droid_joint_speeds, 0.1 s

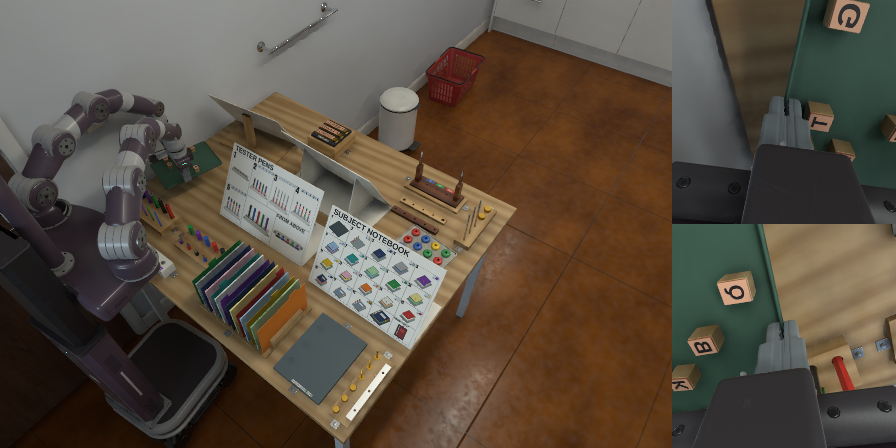R joints -31 57 16 59 0 49 54, 509 80 120, -1 0 -100, -40 -92 0, 3. L joints 5 58 14 60 1 48 -28, 583 230 120, 0 -1 -100, -40 -92 1, 3. Torso joints 796. Base. Camera -313 -1124 1420, 54 35 -77, 51 -86 -3

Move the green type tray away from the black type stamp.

[0.00, 0.44, 0.00, -0.28, 0.00, -0.16, -0.01, 1.00, 0.00, 0.44, 0.01, -0.28, 0.00, -0.17, 0.00, 1.00, 0.001, 0.000, 0.000, 0.00]
